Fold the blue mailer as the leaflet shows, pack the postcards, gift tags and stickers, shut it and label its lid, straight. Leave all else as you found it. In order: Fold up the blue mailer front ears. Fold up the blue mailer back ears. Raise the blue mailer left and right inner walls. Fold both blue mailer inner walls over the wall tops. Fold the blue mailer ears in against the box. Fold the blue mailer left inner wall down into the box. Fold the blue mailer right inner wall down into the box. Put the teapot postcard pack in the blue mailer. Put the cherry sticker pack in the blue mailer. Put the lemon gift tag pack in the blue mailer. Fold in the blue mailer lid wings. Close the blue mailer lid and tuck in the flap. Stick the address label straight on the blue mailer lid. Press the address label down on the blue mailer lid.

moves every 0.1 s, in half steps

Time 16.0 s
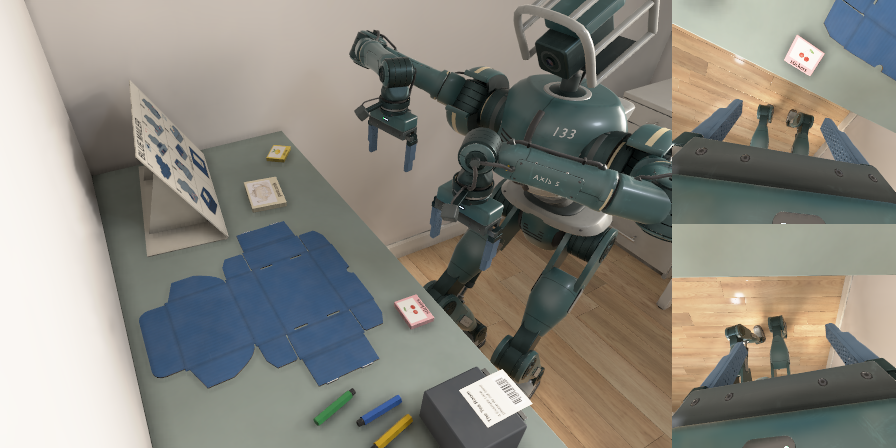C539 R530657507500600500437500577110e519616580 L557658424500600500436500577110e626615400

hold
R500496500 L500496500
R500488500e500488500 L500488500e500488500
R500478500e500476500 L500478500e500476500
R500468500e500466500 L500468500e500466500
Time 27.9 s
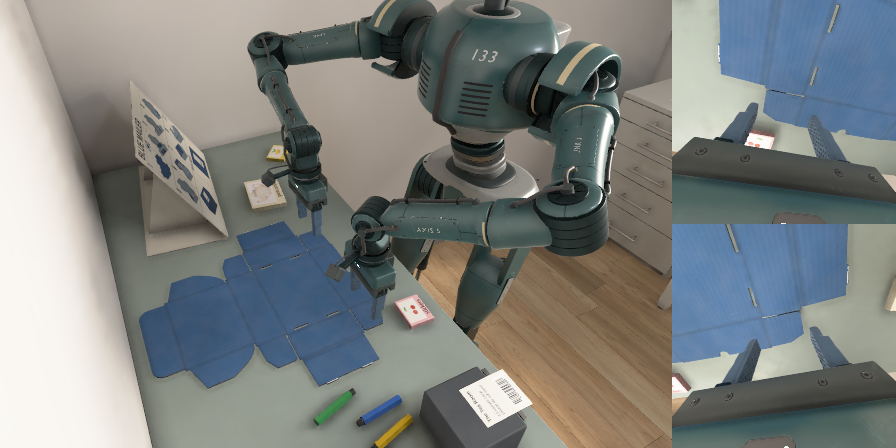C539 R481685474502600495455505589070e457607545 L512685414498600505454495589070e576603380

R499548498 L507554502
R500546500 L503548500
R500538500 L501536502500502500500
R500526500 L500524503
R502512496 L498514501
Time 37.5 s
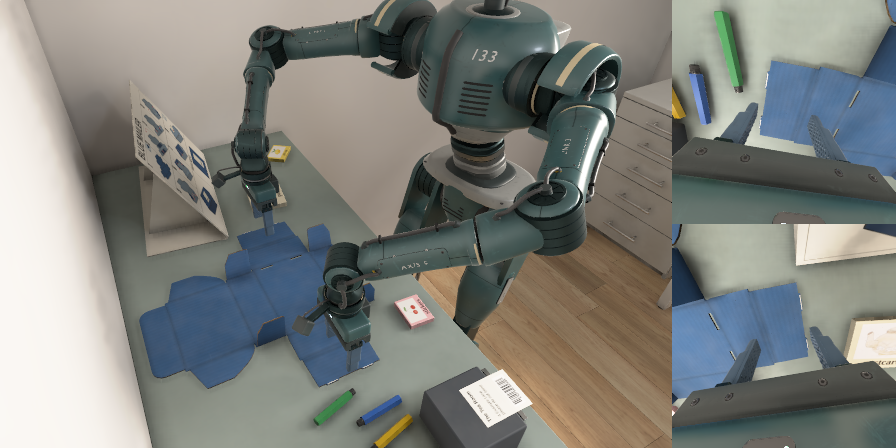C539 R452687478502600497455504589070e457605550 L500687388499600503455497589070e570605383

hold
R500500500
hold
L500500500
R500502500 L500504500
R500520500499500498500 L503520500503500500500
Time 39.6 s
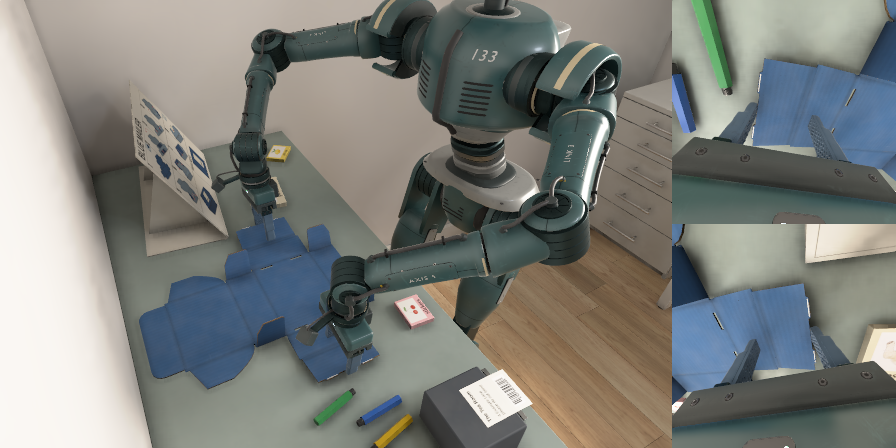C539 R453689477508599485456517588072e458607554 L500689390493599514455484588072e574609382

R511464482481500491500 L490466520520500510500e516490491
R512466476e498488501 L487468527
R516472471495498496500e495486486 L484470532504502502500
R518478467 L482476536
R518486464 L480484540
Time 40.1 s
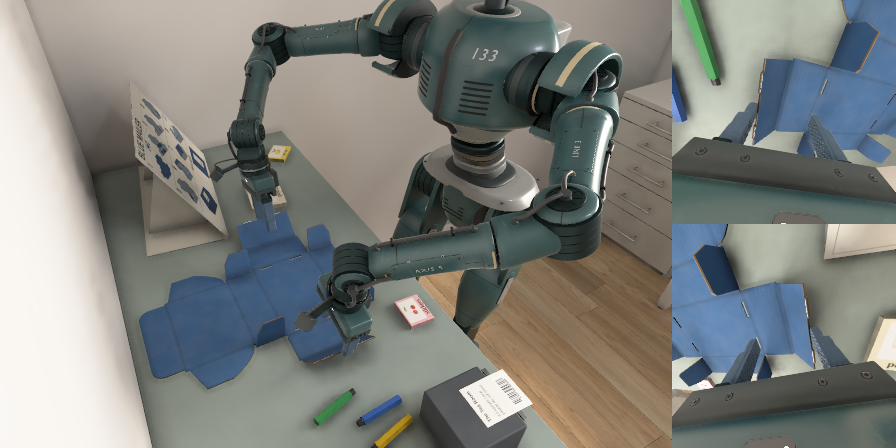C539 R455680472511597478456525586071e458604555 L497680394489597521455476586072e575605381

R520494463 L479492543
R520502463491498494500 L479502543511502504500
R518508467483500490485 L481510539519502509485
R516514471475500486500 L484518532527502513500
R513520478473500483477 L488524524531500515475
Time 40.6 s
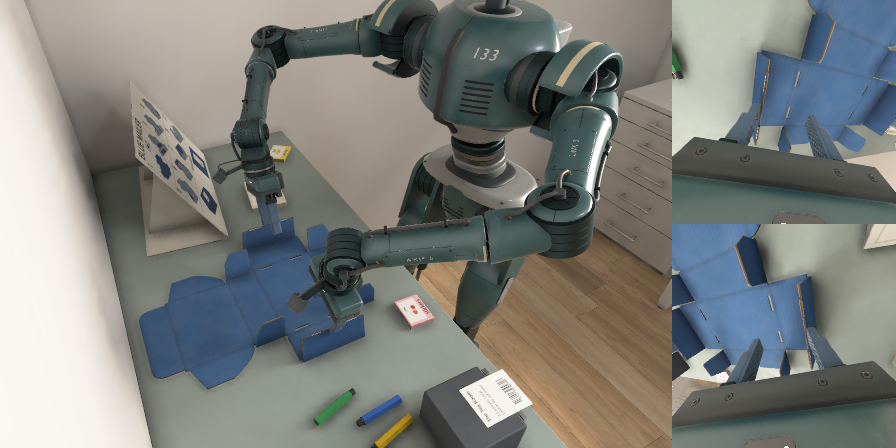C539 R460677463515593468457536583057e458606553 L493677403484594531458465584058e573607382

R509526486475500483500 L492530516528500514500
R507528490478500487489 L492528513524500512489
R506524488484500492500 L495522514516500508500
R507528490492500496494 L495526514508500504494
R504528492 L496530508
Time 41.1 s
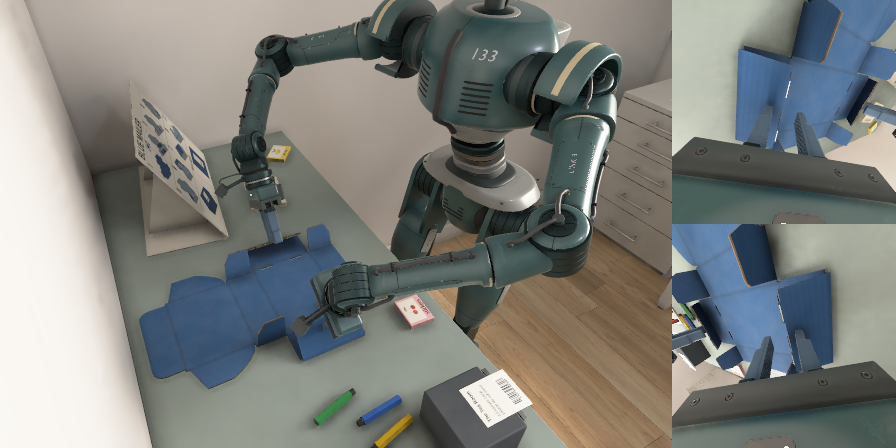C539 R462684460524585453461553576030e459612556 L491685407476585547461447576030e576617383

R502526496 L498526504
R500522497 L500522503
R502514499502500499506 L498514501499500498506
R502492499504500502500 L498494501496500498500
R500470500508500504513e492474496 L500470500492500496518
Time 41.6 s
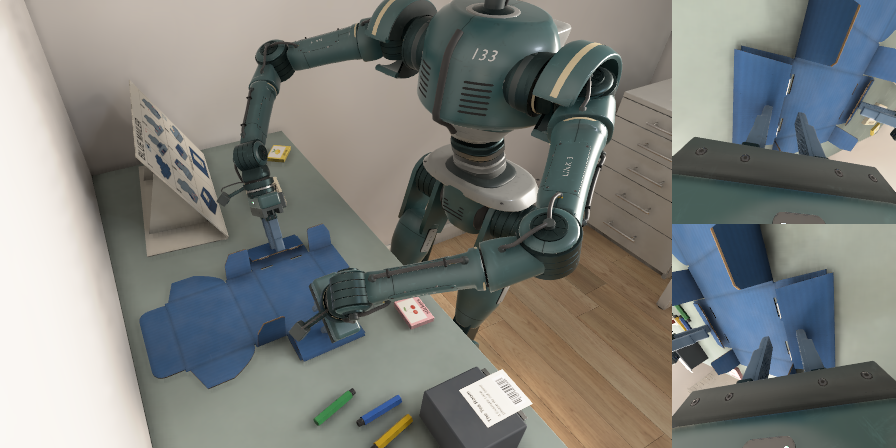C539 R462687459524585454461552576036e460614554 L490688408477585546461448576036e574618384

R496450505516500508500 L502448493485500493500e497450485
R491440514524500512526 L508440484476500488526
R486446528536498518500 L514446472464500482500
R480464540545498524500 L520464460455500476500
R475504541542500524500 L521502457457500479500
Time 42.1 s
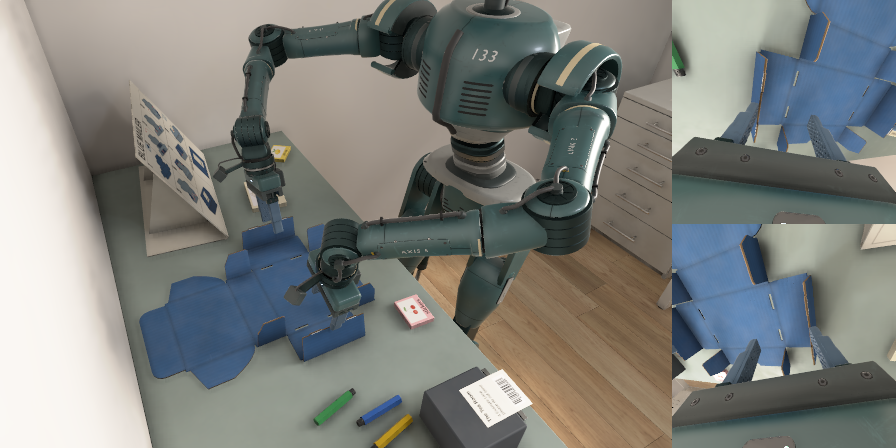C539 R459674465511597479455523586070e457603549 L494675402489597521456477587070e571603382

R479538535533500518500 L517538463468500484500
R488534524519500509500 L511536477482500489500
R494514509507500502500 L504514492
R500504503 L502502499
hold
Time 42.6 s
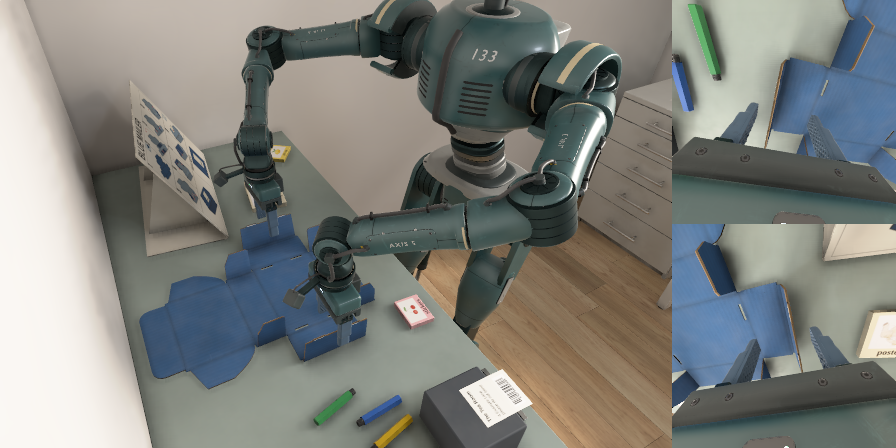C539 R456680470502600495455506589070e456603544 L496680397498600505454495589070e567602384

hold
hold
R502522496 L500522503
R502544493 L499546506
R506550491e502518479 L497552510e488520511
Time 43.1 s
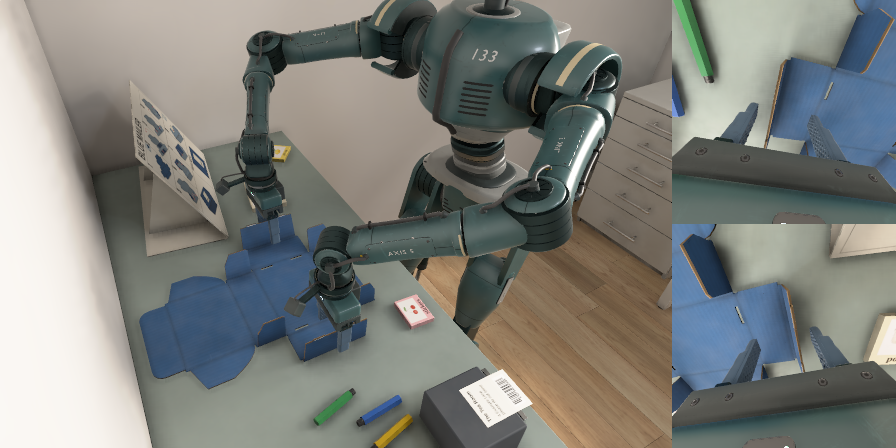C539 R457686469503600495455506589070e456605543 L496687397498600505454494589070e567605385

R508542487 L492542513
R508534484 L490534517
R509528481 L490528520
R507520485 L493520515
R504512489 L496512511
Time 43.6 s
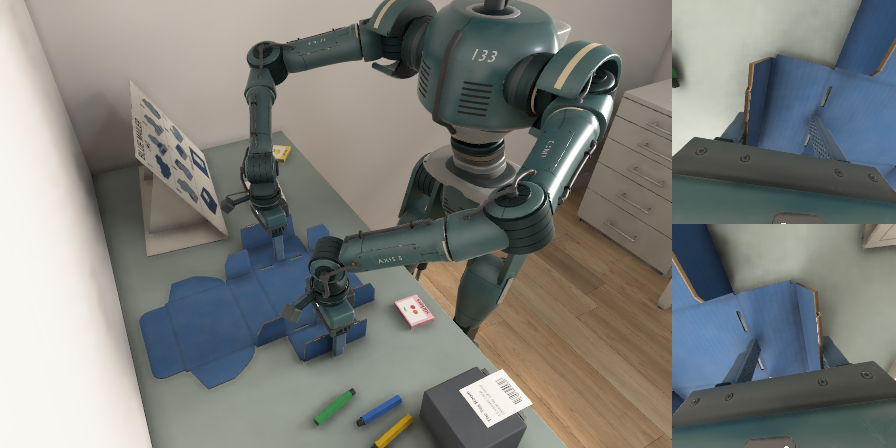C539 R459694465503600495454506589070e457610537 L494695401498600505454494589070e563610388

R506506491 L496506508498500501500
R506504491 L494504512
R502500493 L494502512
R500496497 L497500510
R500490497500500500500 L496494508
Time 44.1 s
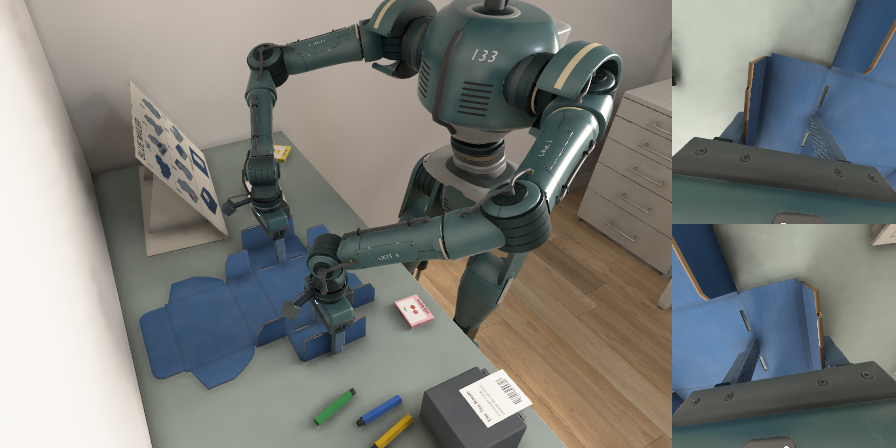C539 R460694464502600495455505589071e457610535 L493695402498600503454496589071e562610389

R502484496 L498486507
R504476495497500500500 L496476508504500502500
R504470492496500498500 L494470509507500502500
R505464486492500496500 L492464513508500504500
R509460481489498496500 L491460519509500506500
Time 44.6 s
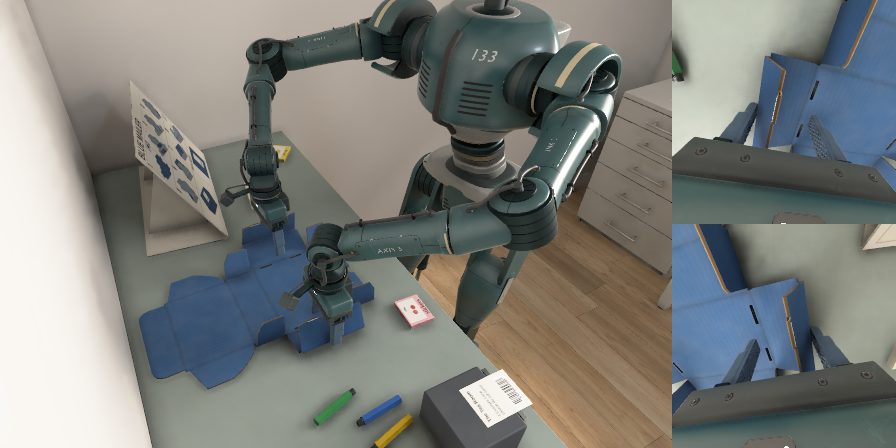C539 R460687462504600493455508589072e457608537 L492688404496600507454492588071e563607387

R514458475488498494500 L489456528512502506500
R518456467487500492500e497484500 L483456535515502507500
R520462460484500492500e498484497 L480462540516500508500
R524470458484500492500e499496496 L478470544516500508500
R524480458484500492500e501504492 L478478541516500508500e492498503
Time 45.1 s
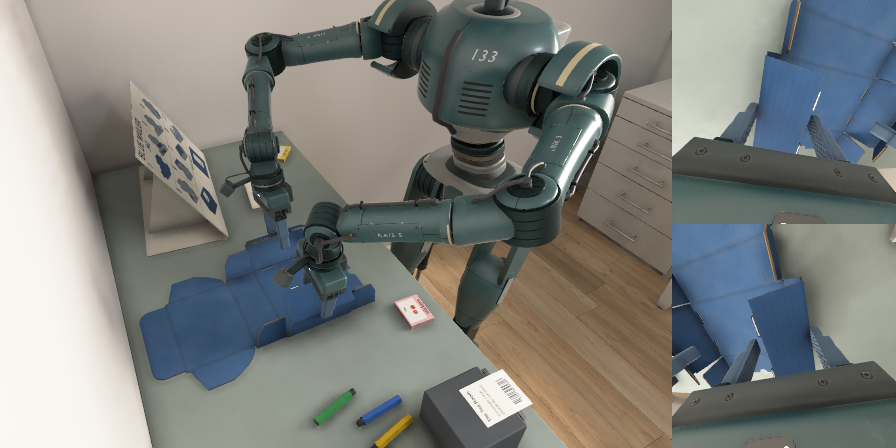C539 R465677453510598481456522587071e456604537 L488678413490598519455478587070e564605386

R518488464487500492500 L482486533513500508500
R502502496496500498500 L498500501504500502500
R487510527505498504500 L516510471495500496500
R480512540511500504500 L522512456488500494500
R480506540512500506500 L522510459487502492500
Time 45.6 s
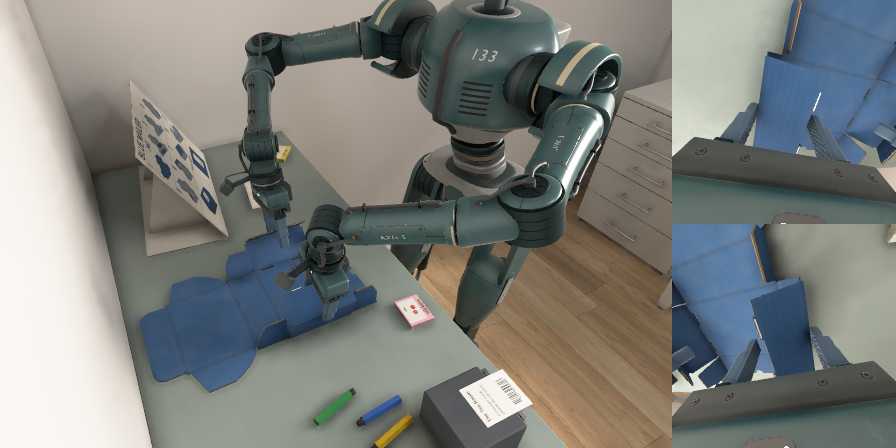C539 R464678456509598482455521587070e456605538 L489678411490598518455479587070e565605386

R483486530513500508500 L515488469487500492500
R493464520516498508500 L510462483485502493524
R517444513513486508500 L504440505485518496500e491454502
R539438509510472510503 L498434524486534498500e483450507
R540456508507454510500 L491454532491552502500
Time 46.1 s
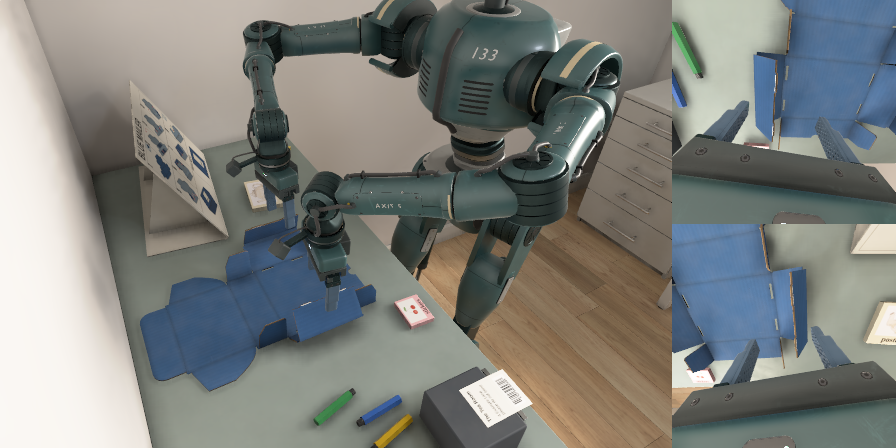C539 R467666461501600494441505581073e456598538 L491666410496600505472494596094e563595386

R530480507503440508500 L485480531497568502500
R525492507500434507500e499486498 L480494527499574506500
R525496507500432507500 L482500526499574506500e482502513
R525498507500432507500 L482498526499574506500
R524500505500432507500 L482498526499574508500
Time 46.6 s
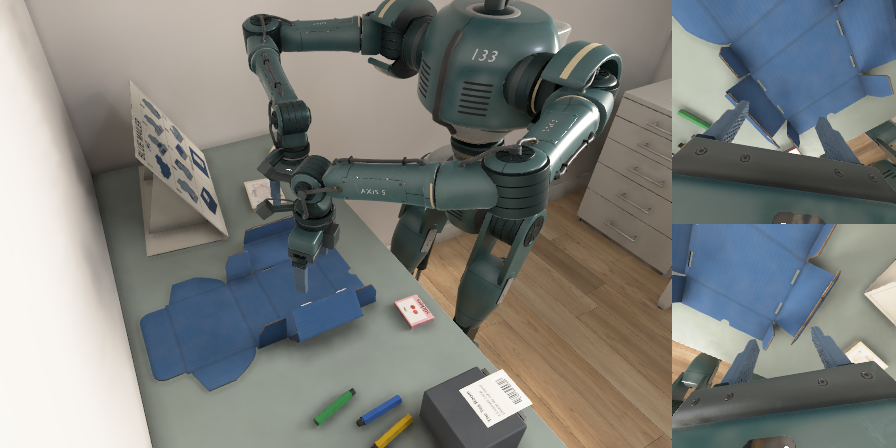C539 R474664463497600495407499536073e455594537 L486664417496600507534495594094e558595389

R523504508500432507500 L483504527499574508500
R525504507500430507500 L481506529499574506500
R525506507500432507500 L478520534499572506500e473512525
R529514509499434506500 L474536542499566506500
R534534512499448506500 L474562549500540503500
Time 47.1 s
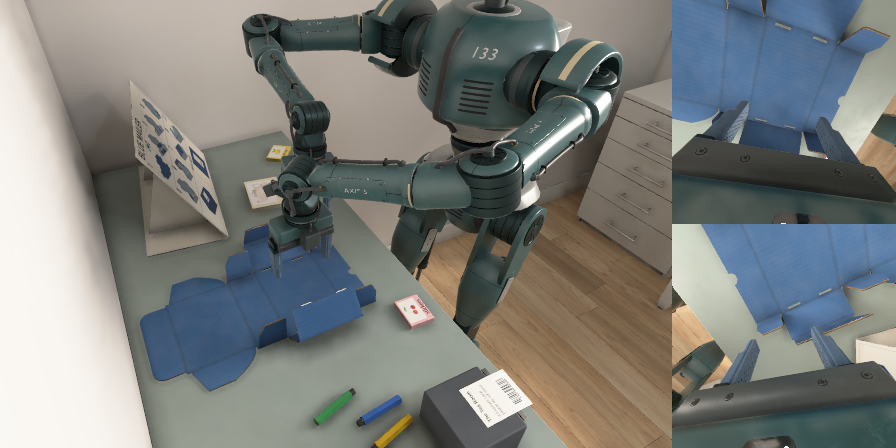C539 R481666465493599492405491471073e455594537 L481669426496599509586499551094e552599395

R537552517500464503500 L476578548500514503500
R526538511500480500500 L484554529
R509514506500494500500 L494518509
R503502500
L500500500
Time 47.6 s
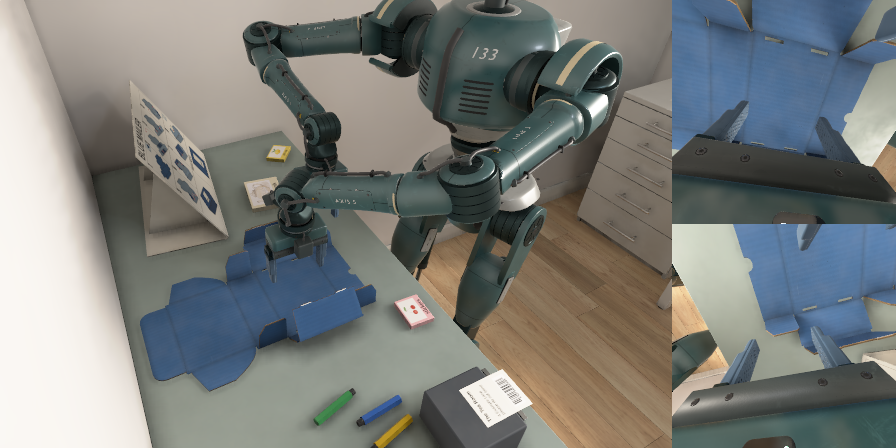C539 R486673467493599490411490455073e456598536 L477680432495599509589500545094e547606402

hold
L500500500
R500502500 L500504500
R502518496 L502528496
R505534494500498500500 L504554492
R504538495 L504558495e497526510
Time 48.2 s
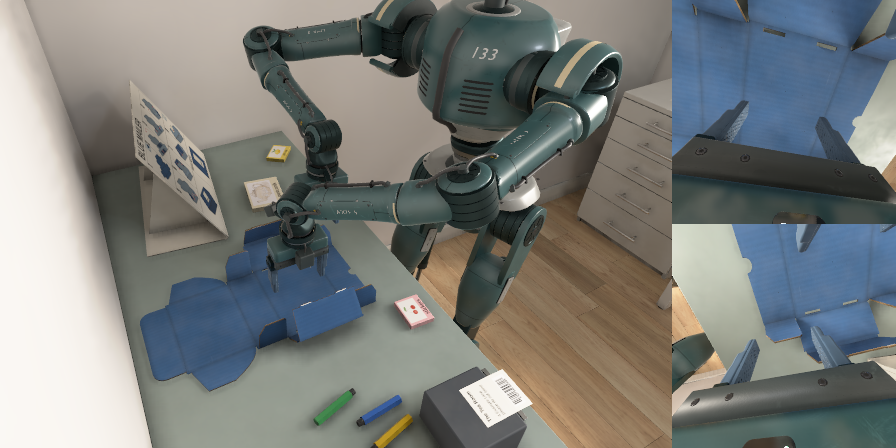C539 R487678466493599490412490455073e456600535 L478688431495599509589500546094e547610402

R500536500 L502548499500498500500
R497528500 L500534500
R499520498 L500524500
R496512498 L500518500
R493506498 L500518500
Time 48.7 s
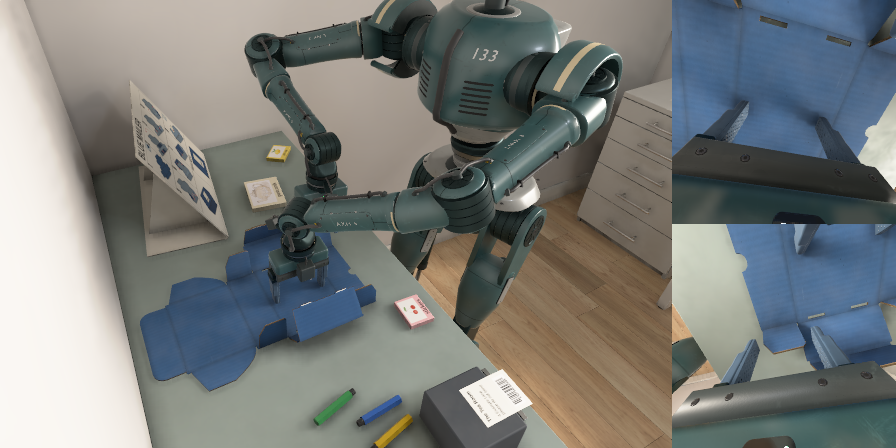C539 R486684466493599490412489454073e456604534 L477694431495599509589500546094e547614405

R492504496e499494496 L500522500
R491502494 L500526500
R487498492 L500528500
R485494493
R484490492
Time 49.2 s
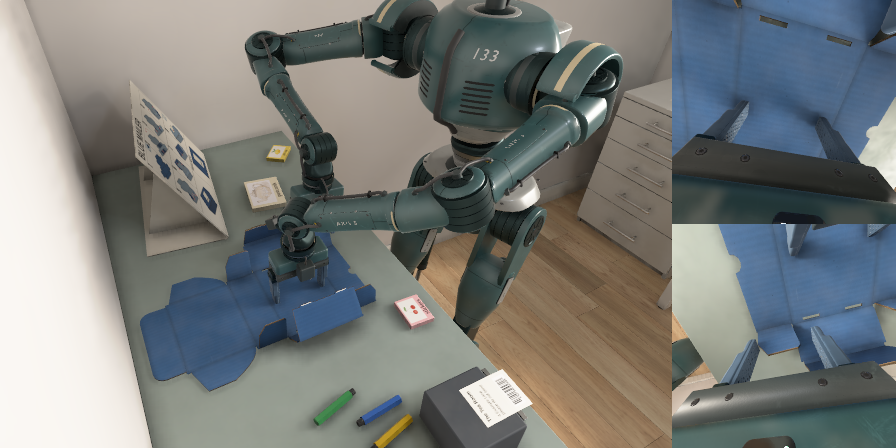C539 R484683465493599490412490454074e456603533 L477694431495599509589500546094e546614405

R482486489
R476484488500500500497
R468482484500500500497
R460484480500502503500
R455488476
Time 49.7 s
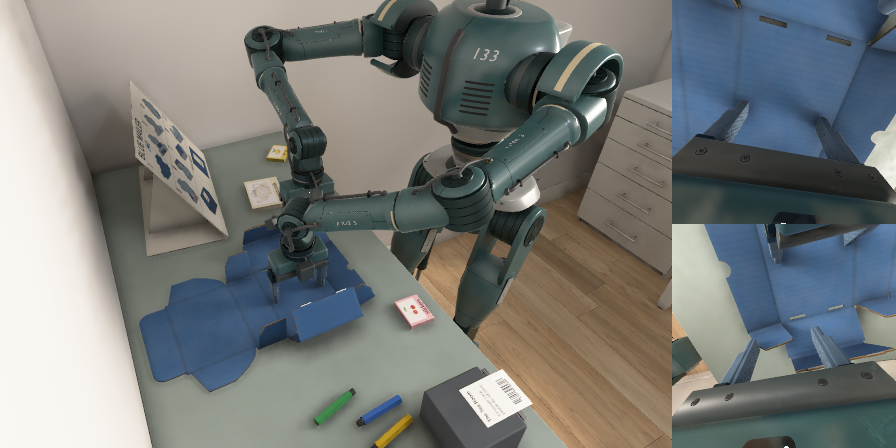C539 R479678462494599491411491454073e456600533 L477694431495599509588500547094e546614405

R450494472
R450502472
R451510474
R455518476
R463526480
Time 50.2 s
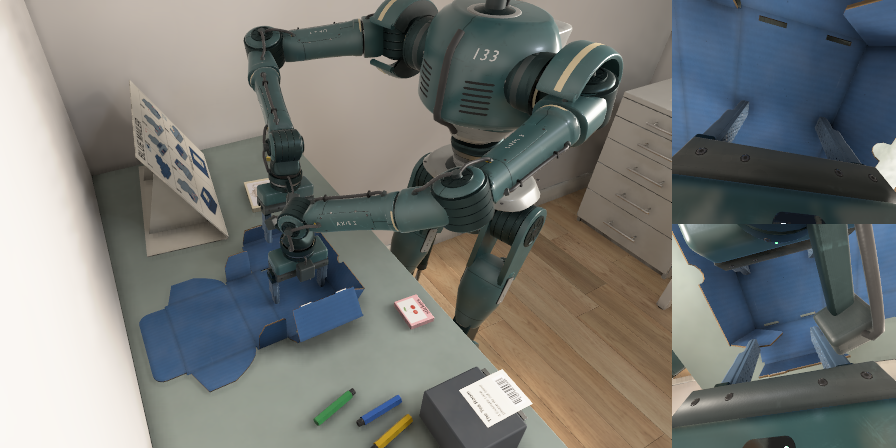C539 R468676456494599491411491455071e456600531 L477694431495599509588500547094e546614405

R471530484
R483526490
R495522496
R500520500498500501503
R500520500498500501503
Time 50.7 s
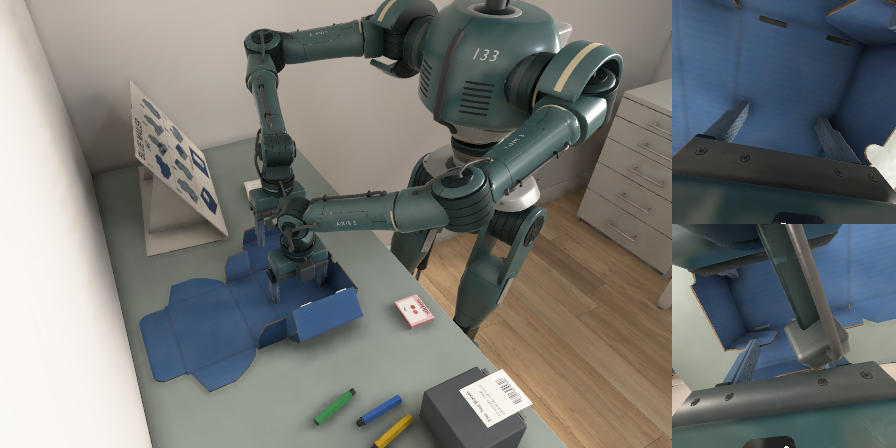C539 R464677454494599490412490454072e456601529 L477694431495599509588500547094e546614405

R501520502500502503503
R501520502
Re500500497
R501520502500500500500
hold
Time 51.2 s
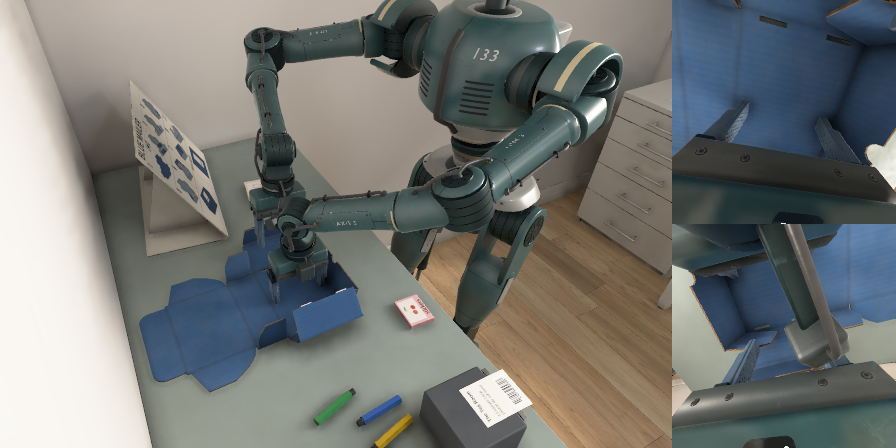C539 R465677454494599490412490454072e456600529 L477694431495599509588500547094e546614405

hold
L501512502
L500492500
L500448500
L500408500500496500510e504442475
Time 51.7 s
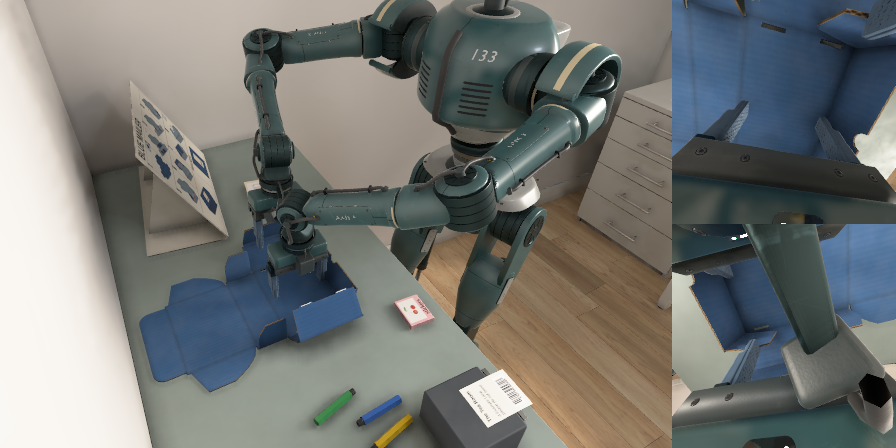C539 R464678453494599491411491454072e456600529 L477687431495599509588500547094e547612403

L512410499499482498500
L526436498499468496500
L535466497498456494500
L540490498497448492500
L542500496497446492500
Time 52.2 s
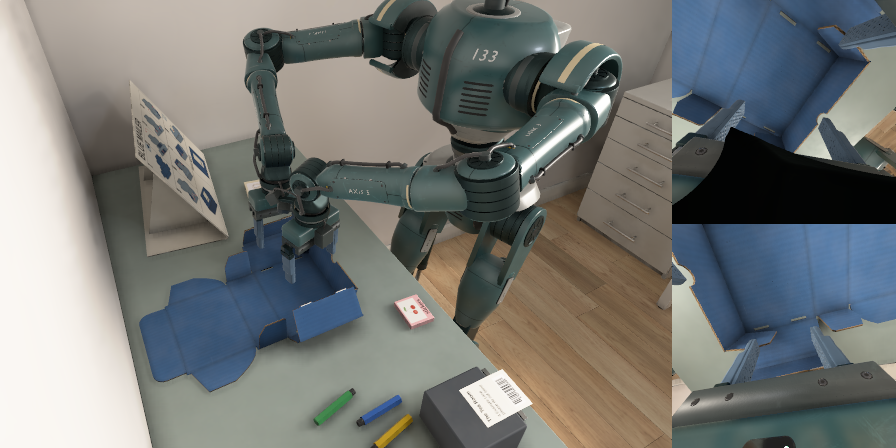C539 R464678453494599491411491454072e456600529 L486674431497600505565498576104e551601396

L542506496497446492500e517490483
L542522496497446492500e515500487
L537542500497452492500e508512494
L522574499499470496500
L504592499499488498500
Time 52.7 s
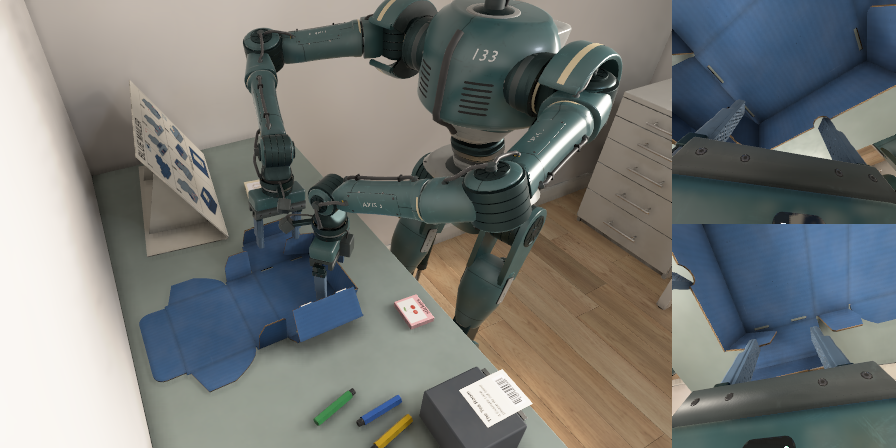C539 R464678453494599490411491454072e456600529 L495684430500600502531498595104e555604393

L498574501
L498542501500498500500
L496526501500496500500
L494520502500492500500
L491524502503484500500
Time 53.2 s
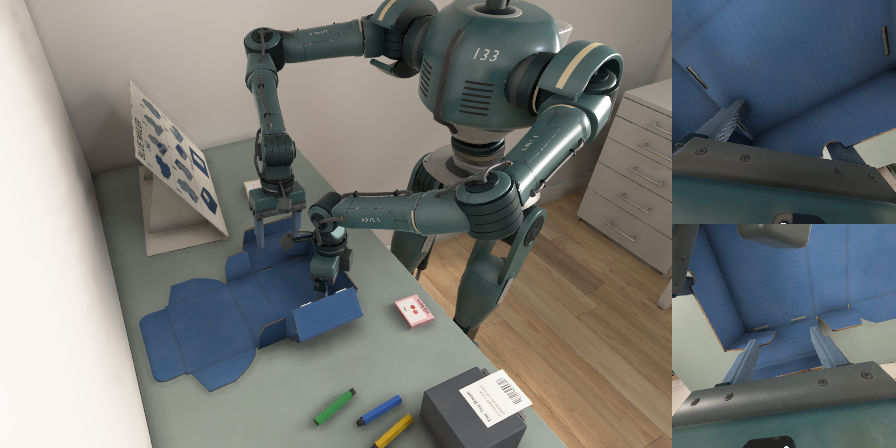C539 R464678453493599490411490455071e456600529 L494694431500600500526500597104e553611396

R501516502 L487526502504478499500
R489494496503500498503 L487526502503476498500
R473470487504498495503 L490526503504478495500
R440470472502498496500 L497526502
R424492461502498493500 L501524502508494497500
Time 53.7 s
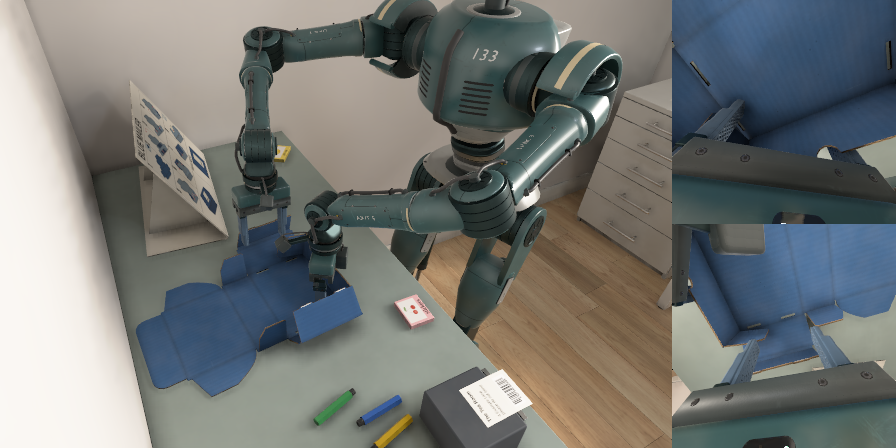C539 R455673450496600492412493454073e456598527 L492695431499600498514502599104e552611398

R418510456
R424514461502500499500e512510449
R454510474
R480506487
hold
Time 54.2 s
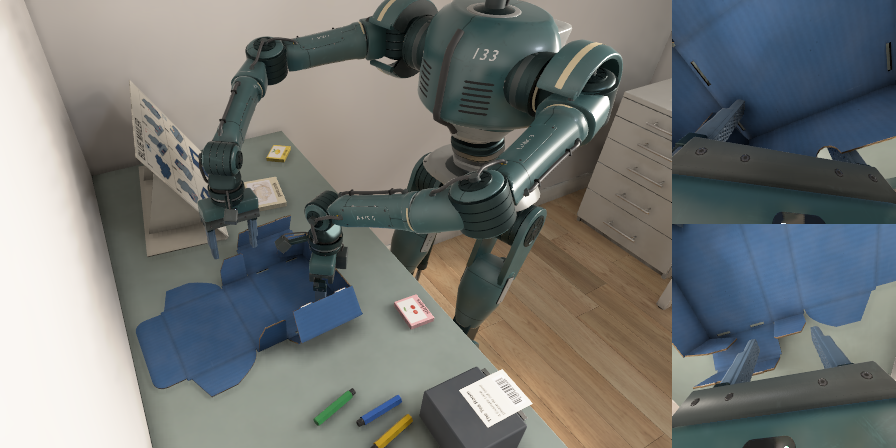C539 R442675443498600493412495453073e459601517 L492695431499600498513502599104e552611398

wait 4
R496504498
hold
R498504497
hold
hold
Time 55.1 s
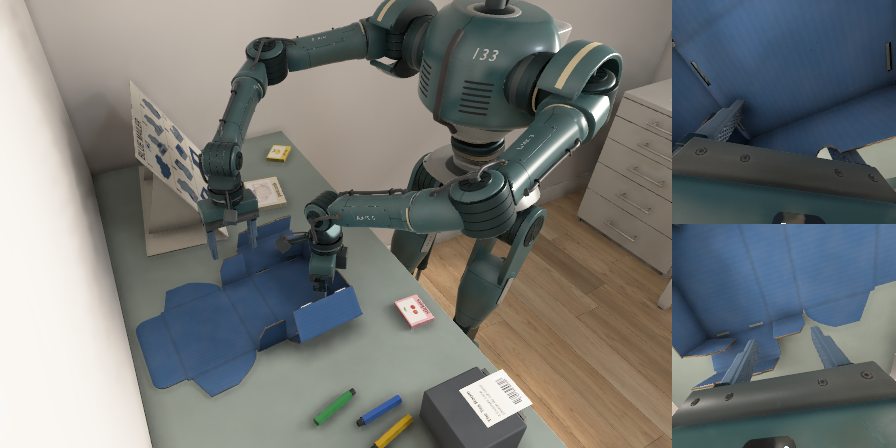C539 R442675443497600493412494453073e459601517 L492695431499600498513502599104e552611398

R492528489500496500500
R486550481500490500500
R489552486
R498542497
R507528502
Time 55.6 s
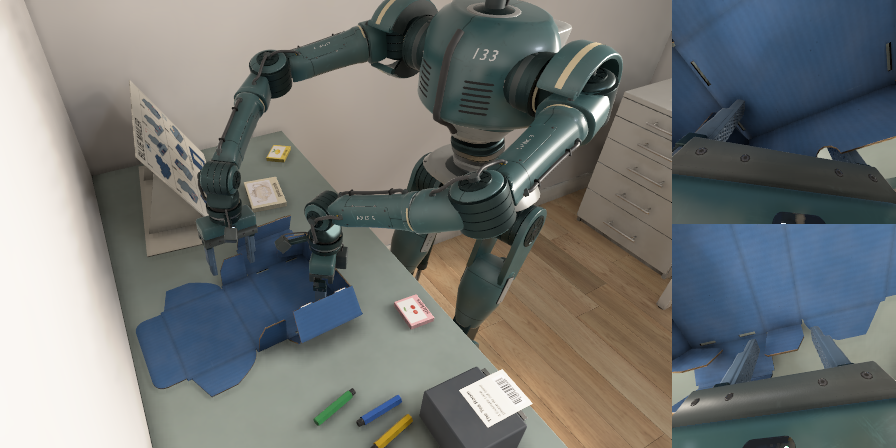C539 R441685440498600493414494449073e461607513 L492695431499600498513502599104e552611398

R509514506
R510504507
R510498507
R512492506
R513488508
